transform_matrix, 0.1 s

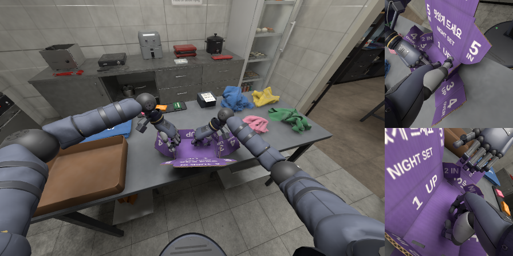R 562 -84 857, -1 -1 -100, 2 100 -1, 9, tips 18 30 106, 18 64 108, 7 43 73, -10 40 65, -21 39 59. L 529 105 935, 5 32 -95, 13 94 33, 0, tips 64 -96 79, 23 -81 105, 5 -84 111, -13 -78 106, -31 -69 91. Base. Camera 133 -6 1418, 71 -5 -70, -7 -100 0
right matrix: -1.000 0.023 -0.006 0.562 0.023 1.000 -0.014 -0.084 0.006 -0.014 -1.000 0.857; gripper: 0.009; thumb: 0.018 0.030 0.106; index: 0.018 0.064 0.108; middle: 0.007 0.043 0.073; ring: -0.010 0.040 0.065; little: -0.021 0.039 0.059
left matrix: -0.989 0.134 0.053 0.529 0.144 0.936 0.322 0.105 -0.007 0.326 -0.945 0.935; gripper: 0.000; thumb: 0.064 -0.096 0.079; index: 0.023 -0.081 0.105; middle: 0.005 -0.084 0.111; ring: -0.013 -0.078 0.106; little: -0.031 -0.069 0.091
base: 0.000 0.000 0.000

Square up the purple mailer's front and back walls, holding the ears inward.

right matrix: -0.999 0.032 0.006 0.569 0.032 0.999 -0.042 -0.097 -0.007 -0.042 -0.999 0.899; gripper: 0.010; thumb: 0.018 0.029 0.107; index: 0.018 0.065 0.108; middle: 0.006 0.043 0.075
left matrix: -0.990 0.133 0.053 0.528 0.143 0.936 0.322 0.105 -0.007 0.326 -0.945 0.935; thumb: 0.064 -0.097 0.079; ring: -0.013 -0.079 0.106; little: -0.031 -0.069 0.092
